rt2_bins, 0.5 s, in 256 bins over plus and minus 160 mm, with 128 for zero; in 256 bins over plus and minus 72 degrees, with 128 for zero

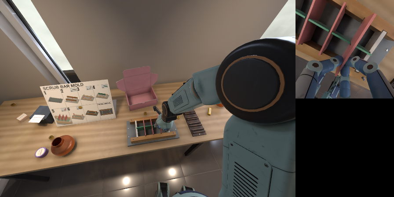R 364 177 102, 10 10 -99, 29 -95 -6, 2, tips 0 -12 148, 6 4 147, -7 4 146. Base. Head 8 50. Camera 48 221 746, 64 9 -77, 14 -99 0

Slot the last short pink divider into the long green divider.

0 130 129 120 127 131 128 255 128 128 128 128 128 128 128 128 128 128 128 128 128 128
